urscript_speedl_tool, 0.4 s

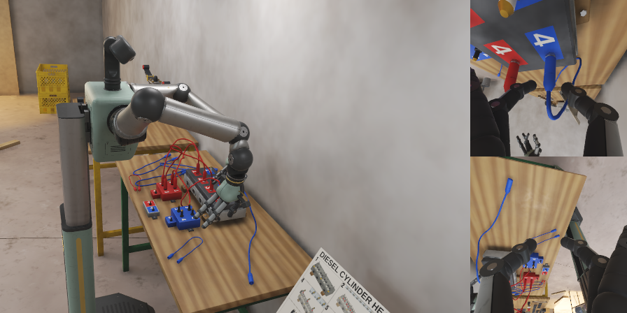R 27 695 1161, -14 98 16, -78 -1 -63, 33, tips 0 -26 145, 23 100 131, 0 25 146, -23 102 129. L 73 853 1719, 4 77 -64, 100 -1 4, 35, tips 0 27 145, 23 -99 132, 0 -25 147, -23 -104 127. Base. Camera 1026, 3 38 92, 100 -9 0

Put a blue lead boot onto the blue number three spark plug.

speedl(in_tool([-0.002, 0.001, -0.001, 0.00, 0.00, 0.00]), a=5) # right
rq_move(187) # right
set_thumb([0.000, 0.000, 0.000]) # right
set_index([0.000, 0.000, 0.000]) # right
set_middle([0.000, 0.000, 0.000]) # right
set_ring([0.000, 0.000, 0.000]) # right
speedl(in_tool([-0.042, -0.001, -0.257, -0.09, -0.03, 0.02]), a=5) # left
rq_move(186) # left
set_thumb([0.000, 0.000, 0.000]) # left
set_index([0.000, -0.003, -0.004]) # left
set_middle([0.000, 0.000, 0.000]) # left
set_ring([0.000, 0.018, 0.023]) # left
set_base([0.000, 0.000, 0.000])
